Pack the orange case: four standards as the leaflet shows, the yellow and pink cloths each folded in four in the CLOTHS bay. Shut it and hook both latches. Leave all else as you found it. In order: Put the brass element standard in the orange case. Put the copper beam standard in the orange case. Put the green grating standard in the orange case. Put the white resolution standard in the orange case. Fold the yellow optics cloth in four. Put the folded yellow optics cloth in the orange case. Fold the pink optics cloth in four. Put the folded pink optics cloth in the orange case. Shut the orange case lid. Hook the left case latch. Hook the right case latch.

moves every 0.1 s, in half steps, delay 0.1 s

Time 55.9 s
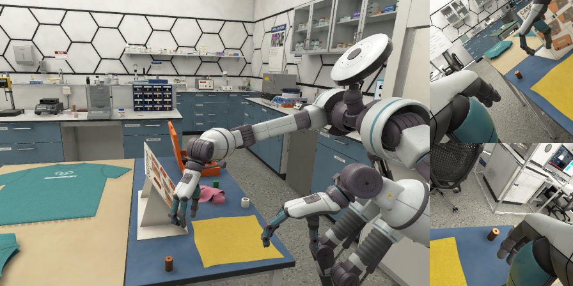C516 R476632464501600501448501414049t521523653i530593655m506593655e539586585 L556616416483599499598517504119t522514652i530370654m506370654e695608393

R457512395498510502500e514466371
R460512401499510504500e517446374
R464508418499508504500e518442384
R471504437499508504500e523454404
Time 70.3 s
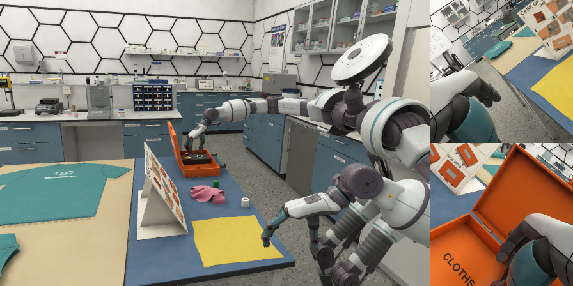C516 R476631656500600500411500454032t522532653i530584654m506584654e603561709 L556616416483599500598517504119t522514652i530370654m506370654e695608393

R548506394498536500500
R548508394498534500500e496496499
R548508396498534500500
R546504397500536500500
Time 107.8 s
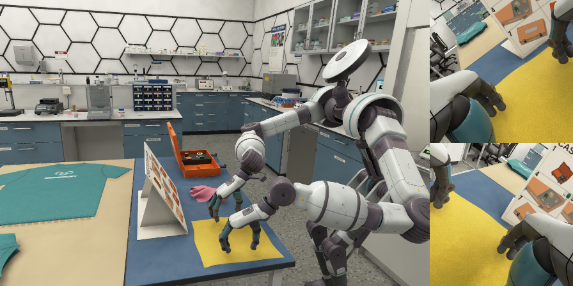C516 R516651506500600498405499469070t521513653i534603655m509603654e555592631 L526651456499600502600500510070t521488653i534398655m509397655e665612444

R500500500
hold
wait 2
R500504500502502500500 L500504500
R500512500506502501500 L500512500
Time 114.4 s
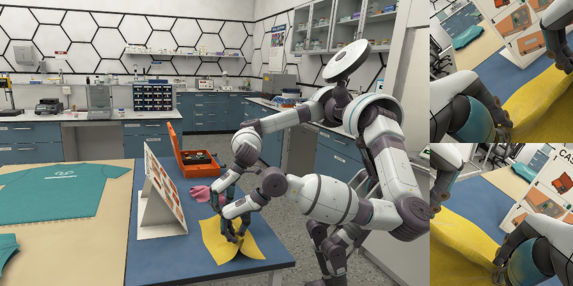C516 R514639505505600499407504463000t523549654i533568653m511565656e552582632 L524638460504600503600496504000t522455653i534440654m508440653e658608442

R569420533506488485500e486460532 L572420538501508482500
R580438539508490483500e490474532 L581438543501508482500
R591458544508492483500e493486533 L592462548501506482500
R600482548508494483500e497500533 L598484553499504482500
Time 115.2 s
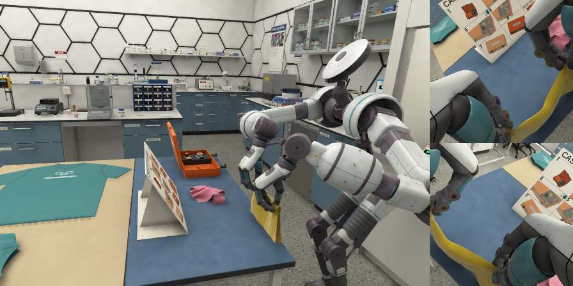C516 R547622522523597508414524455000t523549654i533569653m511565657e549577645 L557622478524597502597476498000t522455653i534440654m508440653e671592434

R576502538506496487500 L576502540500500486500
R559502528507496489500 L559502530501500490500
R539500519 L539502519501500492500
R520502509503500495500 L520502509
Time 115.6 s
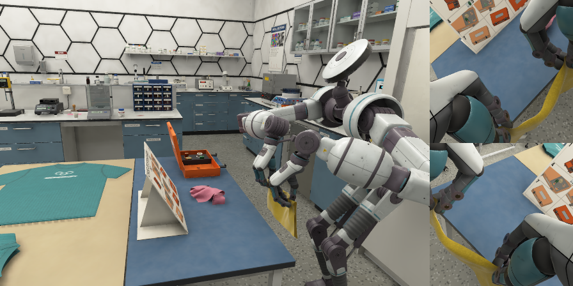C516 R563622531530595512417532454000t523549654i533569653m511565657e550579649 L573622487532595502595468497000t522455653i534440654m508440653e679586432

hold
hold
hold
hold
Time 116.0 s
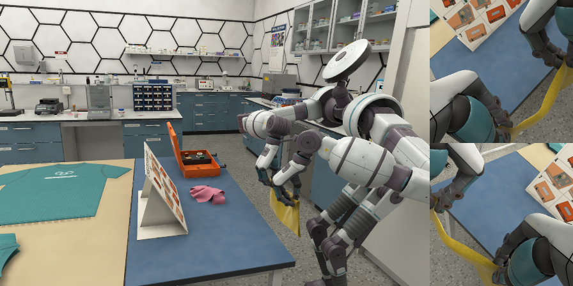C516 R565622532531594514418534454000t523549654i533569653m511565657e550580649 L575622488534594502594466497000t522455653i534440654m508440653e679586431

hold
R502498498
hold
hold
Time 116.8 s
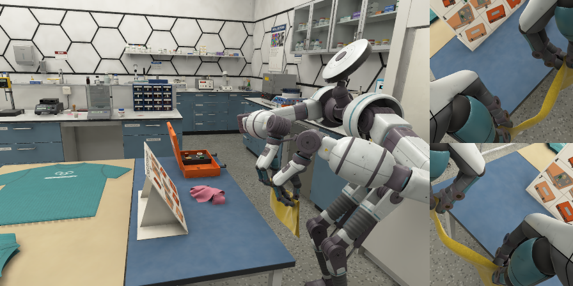C516 R566622532532594514418534454000t523549654i533569653m511565657e550580649 L575622488534594502594466497000t522455653i534440654m508440653e679586431

R502540500 L500540500
R500566502 L498566500
R494576499e510536511 L492576497
R475576495e509532507 L475578495
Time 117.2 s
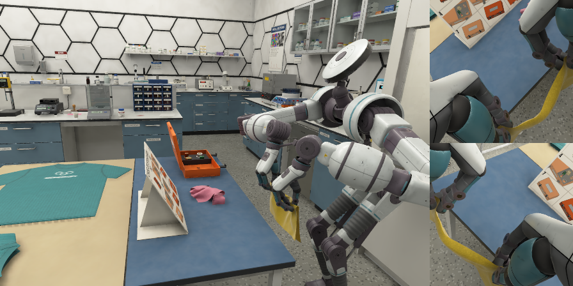C516 R566629532532594514418534454000t523549654i533569653m511565657e551584650 L575629488534594502594466497000t522455653i534440654m508440653e681589432

R456568490e508526503 L454568490
R438556487e506520499 L438556487
R427546484e503512493 L427544484
R421534485e501506490 L421534483
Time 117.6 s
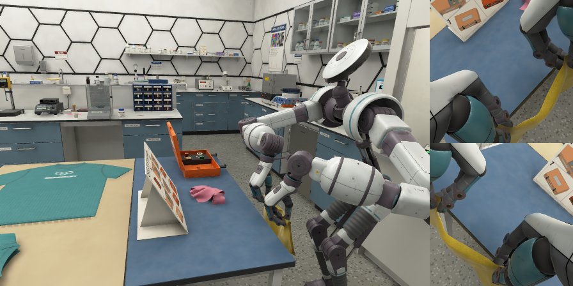C516 R556644529532594514418535454000t523549654i533569653m511565657e553590649 L566645486535594502594465497000t522455653i534440654m508440653e673601437

R419526485e500500488 L419526481
R417518484e500496484 L418520479
R415514484e499494480 L416514478
R415510484e499494476 L416512480
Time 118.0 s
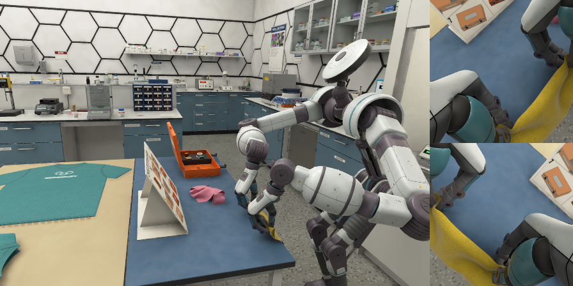C516 R540650526532594514418535454000t523549654i533569653m511565657e553589645 L549650481535594502594465497000t522455653i534440654m508440653e659610443

R415510484e500494474 L416510480
R419506485e500492472 L423508481
R430506488e500492474 L431504482
R446504491 L449504485
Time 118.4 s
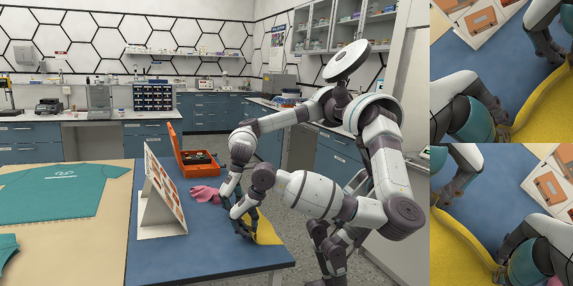C516 R525652523532594514418535454000t523549654i533569653m511565657e553588641 L535652477535594503594465497000t522455653i534440654m508440653e648614448

R465502493 L464502491
R483500496 L483500494
R494500499 L494500499
hold
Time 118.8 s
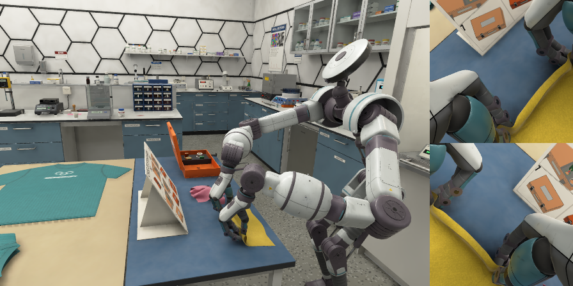C516 R517652521532594514418535454000t523549654i533569653m511565657e553588637 L527653475535594502594465497000t522455653i534440654m508440653e641615451

hold
R500500500
Rt500521492m497488493 Lt502484495
Rt500510496i500504501m498497496 Lt501493497i499499500m500496499
Rt499490499i501515502m499515499 Lt500509500i502479503m501482501
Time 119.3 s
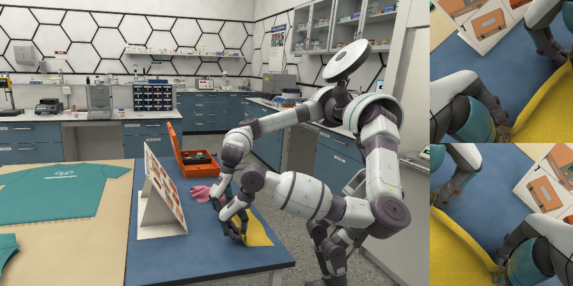C516 R517652521532594514418534454000t523550654i533569653m511566656e553588637 L527652475535594502594466497000t522455653i534440654m508440653e641615451

Rt498475500i501521502m499519499 Lt500520500i501472501m500476501
Rt498472500i501518501m499524500 Lt499523502i501474500m500474502
Rt499482500 Lt500514501i500482500m500483501
Ri500510500 Li499486499
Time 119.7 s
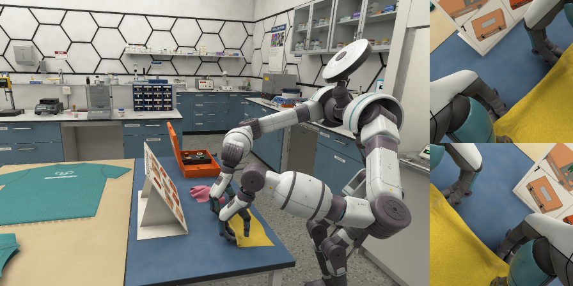C516 R517652521531594514418534454039t521527653i533587654m509587655e553587637 L527652475534594502594466497038t521473653i534416655m509413654e641614451

Ri500508500m500505500 Li499488499
Ri500508500m500504500 Li499489499m500497500
Ri501507501m500504500 Li500491500m500496500
R496504501i501507501m500504501 L498506498
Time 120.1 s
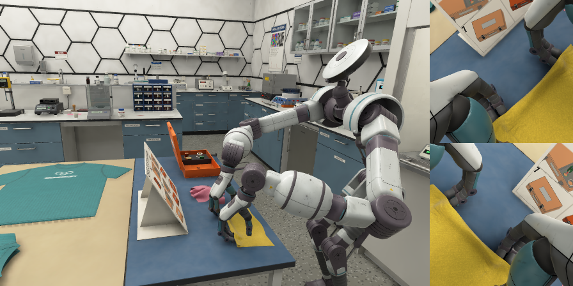C516 R517652521531594514418534454047t521523653i533591654m509591654e553587637 L527652475534594502594466497047t522476654i533408653m509410654e641614450

R490502499 L492502497i501493501m501497501
R481496497500500500500i501507501 L483496494500500502500
R475480495497500505500 L475480491501500506500i501495502
R473462498493500511500m500499500 L474462490502500512500i501499502m500501500
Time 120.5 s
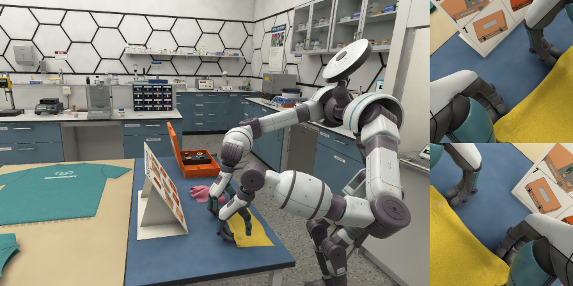C516 R515651521531594514418534454051t521523653i534594654m509594655e553587637 L525651475534594502594466497051t522476654i533403654m510406655e640614451

R488442498490498518500i500497500m500498500 L486442488501504520500i500505501
R504434497489494522500i499495500e491476536 L502434488502510526500i500507500
R521444491489488520500i499495500e492480531 L516442482503518524500
R530462486492484513500m500499500e495486525 L523460475505526518500
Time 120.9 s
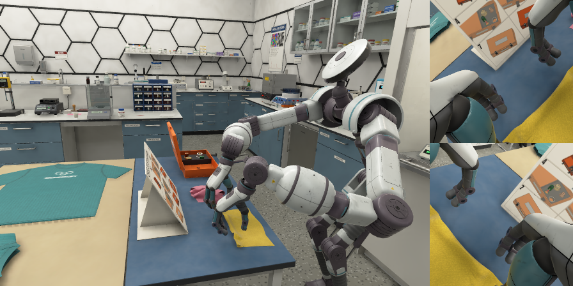C516 R512641520521597508416522451050t521523653i534595655m509593655e551583641 L521641472522598502597478494050t522476654i534405655m510407655e643612448

R542478480493478509500e498496514 L522478471504532514500
R547482477495472509500e498496512 L522486471504534512500
R555482478495468507500 L524488470501534510500
R557480478495466507500 L526486472501534508500
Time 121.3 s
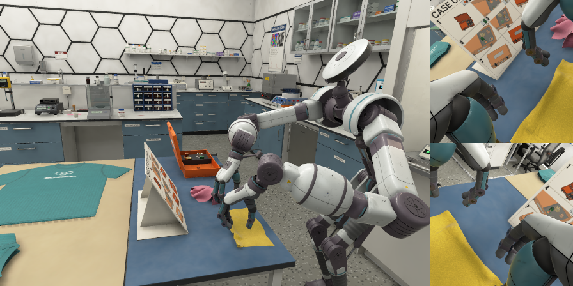C516 R519635516511599505423512438049t521523653i533593655m509592655e550581645 L526635467511599500596490473049t522476654i534407655m510407655e652608443

R559480475495466507500 L526484470501534508500
R557482476495468507500 L526486470503534508500
R555482476495470507500e499494506 L524488470503532508500
R551482479495470507500 L522490473503530508500
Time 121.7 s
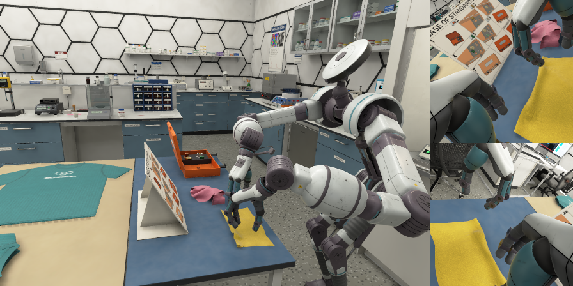C516 R531631512505600503439505421049t521523653i533593655m509592655e550582646 L531632461504600499587496450049t522476654i534407655m510407655e658605441

R544484482495474505500 L519490477501524506500
R534490485496480503500 L516492484501520504500
R519494491 L507496491
hold
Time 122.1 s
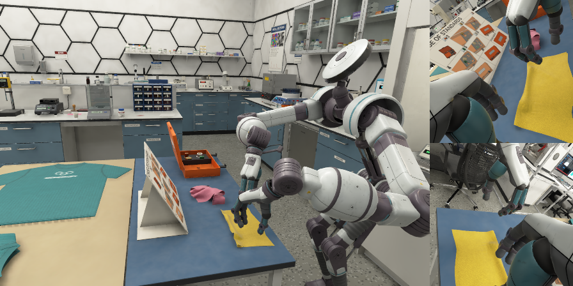C516 R540628508500600500454500411049t521523653i533593655m509592655e550581646 L535630457499600500576500435049t522476654i534407655m510407655e661603439

R498500500500500500500
L500500500500500500500
hold
hold
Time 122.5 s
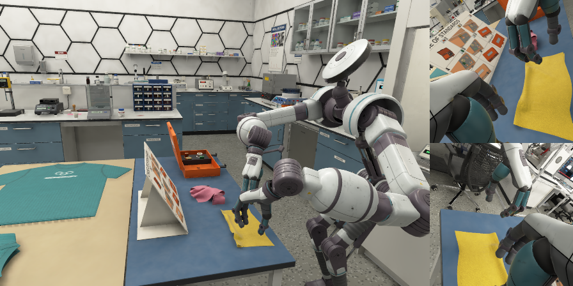C516 R541628508500600500456500410049t521523653i533593655m509592655e550581646 L535630456499600500575501434049t522476654i534407655m510407655e660603439

R504508483500494500500t500499500i500501500m500502500 L499504506500506500500t500501500i500499500m499499500
R509516466500486500500t500498500i500503500m500503500 L496510513500514500500t500503500i500498500m499498500
R515526447500476500500 L493518519500520500500m500498500
R515530435502472500500e506504445 L491522523500526500500
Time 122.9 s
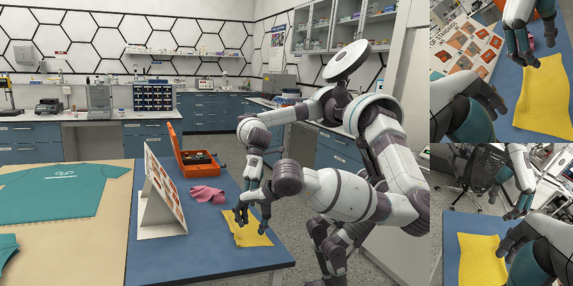C516 R542629505500600500460500408051t521522653i533594655m509594655e550581643 L535631457499600500572501431051t522477654i534406655m509406655e659604440

R518534427502468500500e510506430 L490522526502528500500
R520534424500468500500e514510425 L490522528502530500500
R522536426500468500500e518516425 L490524530500530500500
R518534429500470500500e520514426 L490526530500532500500
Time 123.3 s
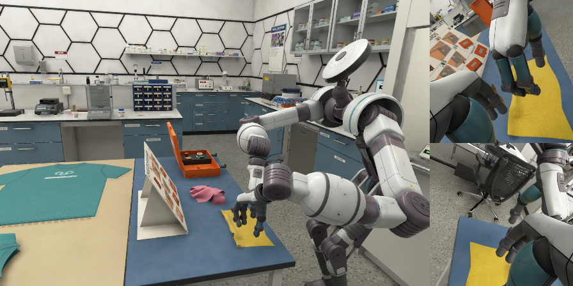C516 R545636491500600501480501402053t521521653i533595655m509595655e553583630 L533635462499600501558501418053t522479654i534405655m509405655e652607443

R516530441500474500500 L490530530500532500500
R512532456500480500500 L490536530502532502500
R508542471500486500500 L492548527502528500500
R505550479498490500500 L493554521500522500500
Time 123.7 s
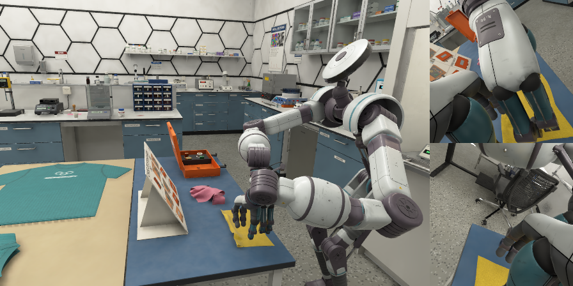C516 R549643478500600502500502400053t521521653i533595655m509595655e558587614 L531642469499600502535503406053t522479654i534405655m509405655e643612448

R502546488 L495552511
R501536494 L498538502
R500518500 L500518500500500500500
R502508502500500500500
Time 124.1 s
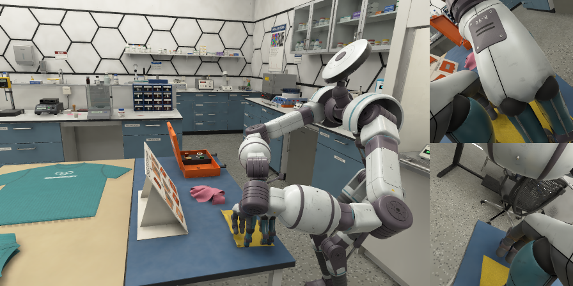C516 R550651475500600501504501400053t521521653i533595655m509595655e560591612 L530651471499600502528502404053t522479654i534405655m509405655e642614450

hold
hold
R500502500 L500502500
R500510500500500498500 L500510500
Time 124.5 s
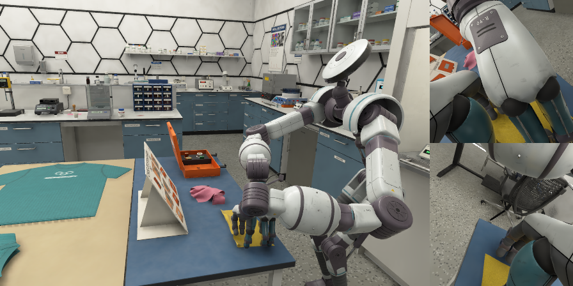C516 R550652475500600501504501400053t521521653i533595655m509595655e560592613 L530652471499600502528502404053t522479654i534405655m509405655e642615450

R498516500501500496500 L500516500500500502500
R498516500 L500516500
R498512500 L500510500
R498510500
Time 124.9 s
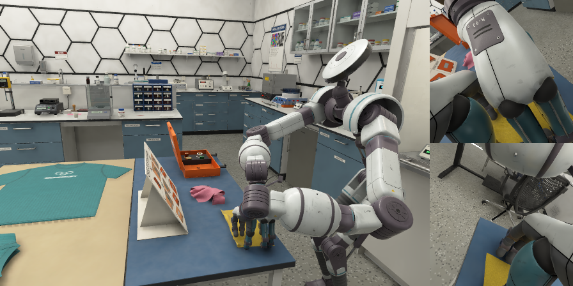C516 R550654475502600502504502400054t521521653i533595655m509595654e561593612 L530654471498600502528502404054t521479653i534405655m509405655e642615451

R498508500 L500508498500500500500
Rt501499500
Ri501500500 L500508498500500500500
hold
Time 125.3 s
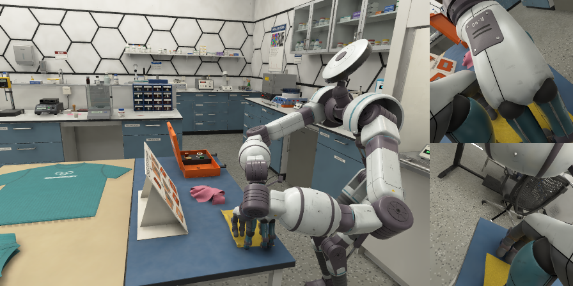C516 R550654475502600502504502400054t521521653i533595655m509595654e561593612 L530654471498600501528501404053t521479653i534405655m509405655e643615450

Rm500501501 Lt500501500
hold
Ri500499500 L500506500500500500500
Rt501500500 Li500499499
Ri499500500m500502501
hold
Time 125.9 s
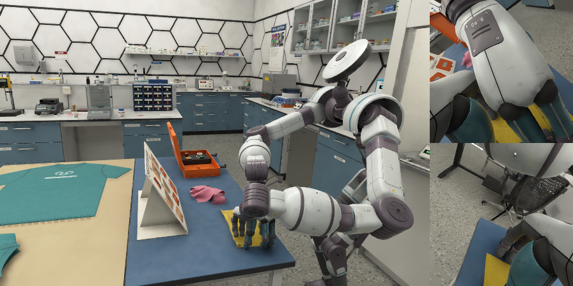C516 R550654475501600501504501400054t521521653i534595655m509594654e561593612 L530654471498600500528500404054t521479653i534405655m509405655e643615450

L498506498
Rt502500500
Rm501503500
hold
R498508500500500500500 L500508498t500501500
Ri501500500m500502501 L500508498500500498500
hold
Li500501501
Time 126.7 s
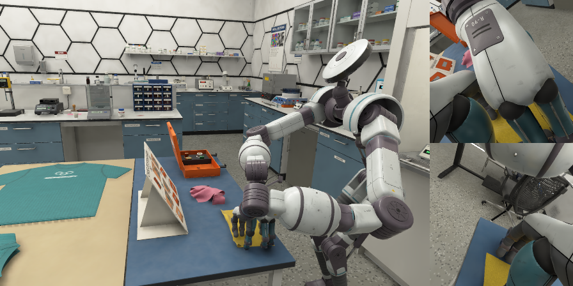C516 R550654475501600501504501400054t522521653i534595655m510596654e561593612 L530654471499600499528500404054t521479653i534404654m509405655e642615450

L500506498
Rt501500500 Lm499500500
Rm500501501
hold
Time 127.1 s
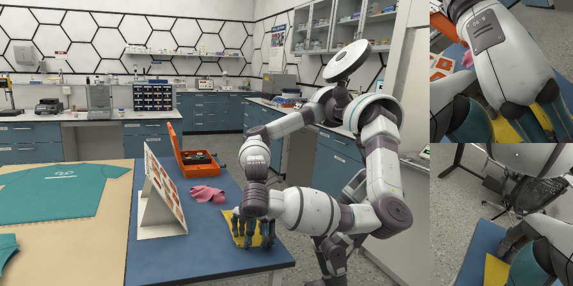C516 R550654475501600501504501400054t522521653i534595655m509596654e561593612 L530654471499600500528500404054t521480653i534405655m509405655e642615450

hold
Li499500500m501500500
Rm499501501 L500508498t500499500
L500508498500500500500
Li500501499
Rt500500501
hold
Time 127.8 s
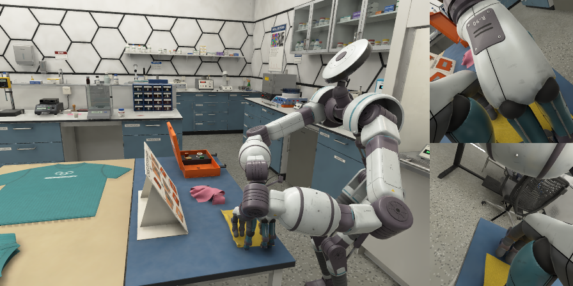C516 R550654475501600501504501400054t522520653i534595655m509596655e561593612 L530654471499600500528501404054t521479653i533405655m509405655e642615450

hold
Rm500501500 Li500499501
Rm501500500
hold
R498506502 L498504500
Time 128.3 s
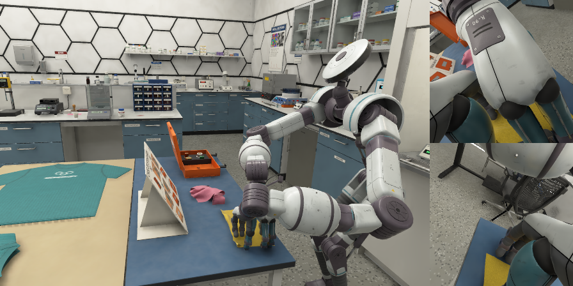C516 R550654475501600501504501400054t521521654i534595655m509596655e561593612 L530654471499600500528500404053t521479653i533405655m509405655e642615450

R498504502t500500499 Lt500500501
R498502500498500500500
Rm499500500 L500504500
R498502500
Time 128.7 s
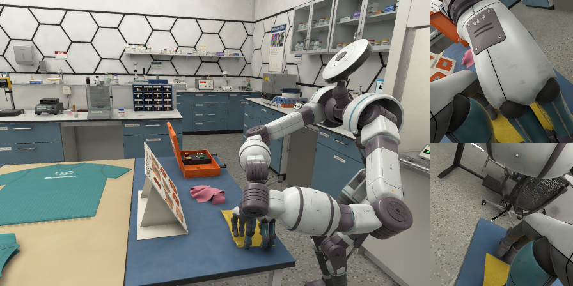C516 R550654475501600501504501400054t522521653i534595655m510596655e561593612 L530654471499600500528500404054t522479654i533405655m509405655e642615450

hold
R498502502t500502500i499497500m500497500 L500504502t500496499i500503499m500503500
R499502510t500504500i499495500m500495500 L497504508t500493499i500506500m500505500
R499502518i500495500m500495500 L494504517m500505500
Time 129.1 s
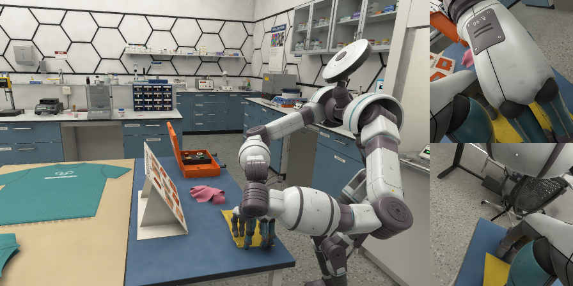C516 R550654476501600501504501400049t522523653i533592655m509593655e561594614 L530654472499600500528500404050t521478654i533408654m509408655e642615450

R499504522t499504501i500495500m500494500 L493502523i500505500m500505500
R497504521i500495500m500494500 L495504521t500496500i500505500m500505500
R498504516t500502501i500495500m500494500 L496504515t500496500i500505500m500505500
R499504510t500503500i500495500m500494500 L497504508i500505500m500505500
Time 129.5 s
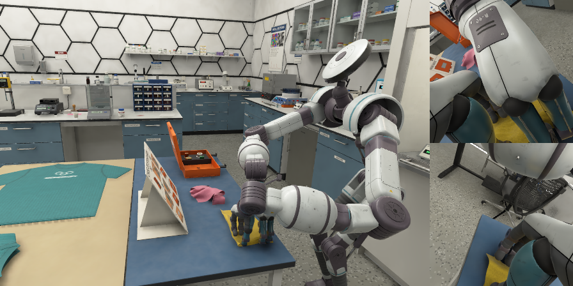C516 R549654480501600501504501400037t522529653i533587655m509587655e560594617 L529654475499600500528500404039t521474653i533415655m509413654e641616451

R501506506t500504500i500495500m500494500 L497504507t500495500i500505500m500505500
R499506506t500504500i500495500m500494500 L497504507t500494500i500505500m500505500
R499504506t500504500i500495500m500494500 L497504508t500494500i500505500m500505500
R499504506t500504500i500494500m500494500 L497504508t500493500i500505500m500505500
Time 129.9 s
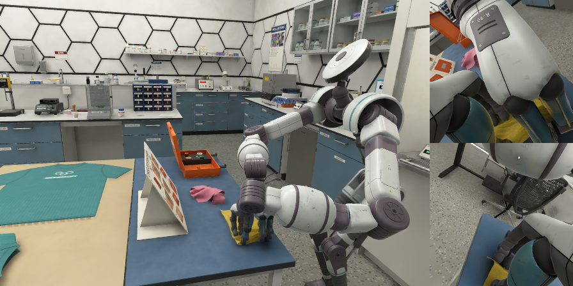C516 R549654481501600501504501400024t522535653i534580655m509579655e559594619 L528654477499600500528500404030t522471654i533422655m509420655e641616452

R501504506t500504500i500494500m501494499 L497504508t500492499i500505500m500505500
R501504506t500504500i500494500m501494499 L497504507t500491499i500505500m500505500
R499504506t500504500i500494500m500494499 L497504507502502500500t499492499i500505500m500505500
R499504506t500504500i500494500m500495500 L497504507t499493500i500506500m500505500
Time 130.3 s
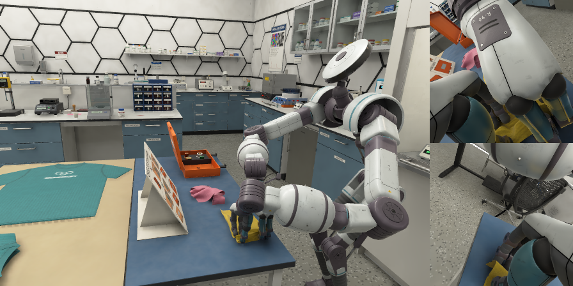C516 R549654483501600501504501400012t522540653i534572655m509573654e559594620 L528654478499600500528500404017t522465654i533427655m509426655e640617452

R499504506t500504500i500494500m500495500 L497504507t500494500i500506500m500506500
R501504506t500504500i500494500m500495500 L499504506t500493500i500506500m500506500
R501506506t500504500i500494499m500497499 L497504507t500491499i500507499m500506500
R499506506t500505500i500493499m500500499 L497504507t500491499i500508499m500506500
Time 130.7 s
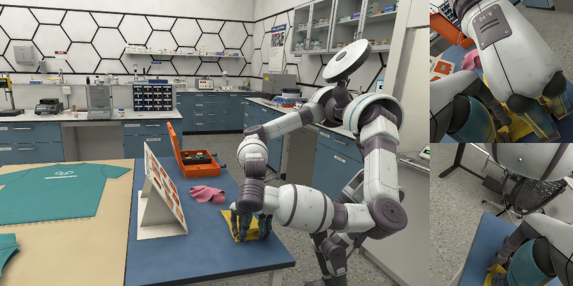C516 R549654484501600500504500400003t522544653i534565655m509569655e558595622 L528653479499600500528500404008t522461654i534433656m509433655e640617453

R499504506t500505500 L497504507t500496499m500506499
R499504506t500505500 L497504507t500490497i499505498m499504498
R499506506t500506500 L497504507t501483495i498506497m499507496
R499504506t500506500 L497504507t502477493i497508497m498509495
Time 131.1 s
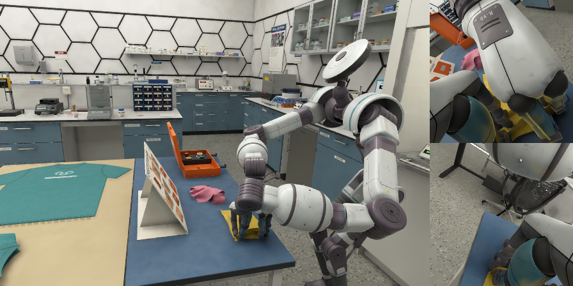C516 R549653485501600500504500400000t522547654i535563655m510571655e558595622 L527654480500600500528500404001t522459654i534439654m509436655e639617453

Rt500506498i498495498m499496499 Lt502477493
Rt501512495i497492497m499492497 L498502502
Rt502519493i496489496m499489496
Rt503520493i497489496m499490496
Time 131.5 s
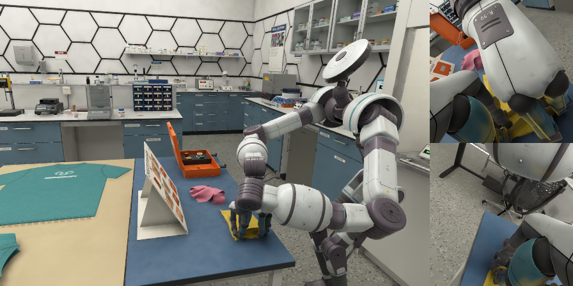C516 R549653485501600500504500400000t520549653i534563655m509570655e558595623 L527654481499600500528500404000t521457654i533439655m508437655e639617453

R500504502i497489496
hold
R498500502 L498498500
R498488502 L498488502
R496472503 L500470502
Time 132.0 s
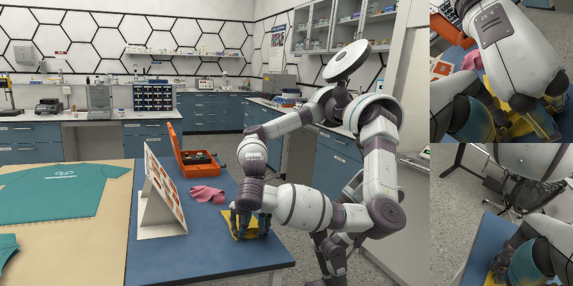C516 R549653485501600500504500400000t520550653i534562655m509570654e558595623 L527653481500600500528500404000t521457654i533439655m508437655e639617453

R497448505 L501448506502500500500
R495428511e476436514 L501428510
R495408519500500502500e469414525 L501410520
R490398528e472418530 L500398528
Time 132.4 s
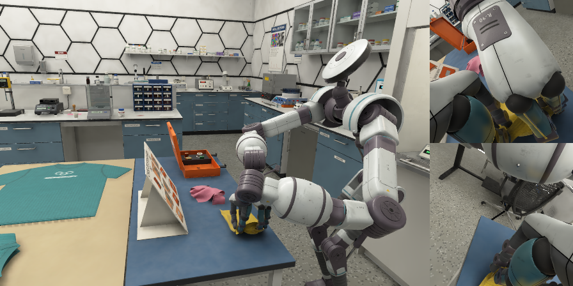C516 R549644487501600500504500400000t519550653i534562655m509569654e555589625 L527644482499600501528501404000t521456654i533439655m508437655e638615452

R493394535e479436537 L497392535
R491396540500498500500e483446539 L493396539
R492396542e485448538 L492398542502498498500
R490398544e487450538 L492400544
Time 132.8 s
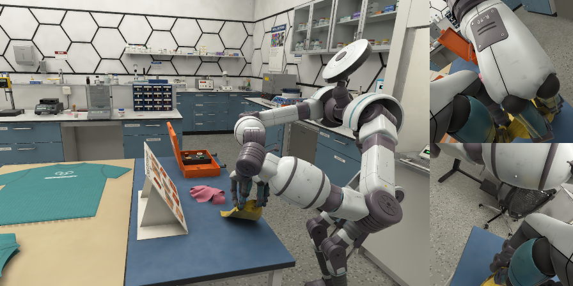C516 R546620494499600500504500400000t519550653i534562655m509569654e550572634 L526620490499600501528501404000t521456654i533439655m508437655e630608451

R490400546e489452538 L492400544
R489402550500498498500e490450542 L489402550
R483412563 L484410561500498500500
R476424576 L478424576
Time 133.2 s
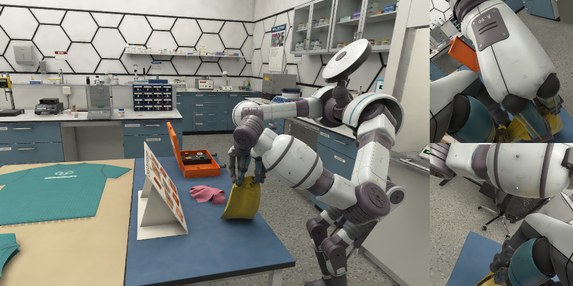C516 R544600504500600500505500400000t519550653i534562655m509569654e547562643 L524600499500600502529502404000t521456654i533439655m508437655e619602454

R468442589 L470442587
R465462598 L465462598
R460480601502498500500 L462482602
R460494603 L460494605
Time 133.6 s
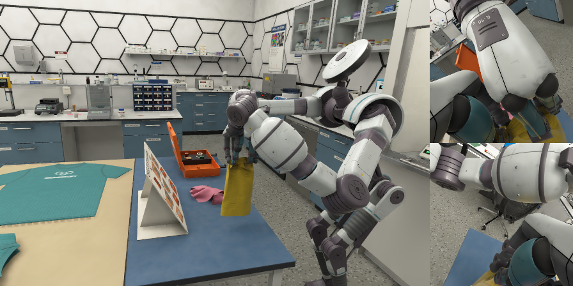C516 R538589522500600500505500400000t519550653i534562655m509569654e547560659 L518589517500600501530501405000t521456654i533439655m508438654e605599463

R460500603 L460500605
R460504603 L460500605
R460502603 L460502605
R460502603 L460502605
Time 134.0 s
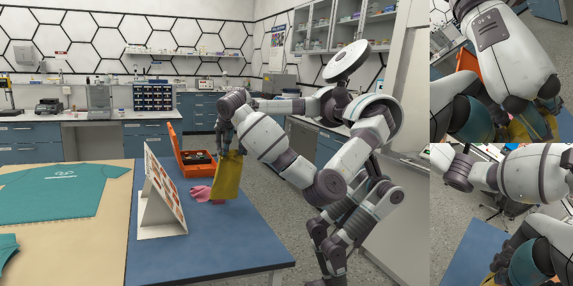C516 R530589540500600500506500400000t519550653i534562655m509569654e549563672 L510589536501600501530501405000t521456654i533439655m508438654e596600472

R460502603e523508580 L460502605
R460502601e525506575 L460500605
R460502601e527504573 L463502606
R460502601e526504567 L462502604
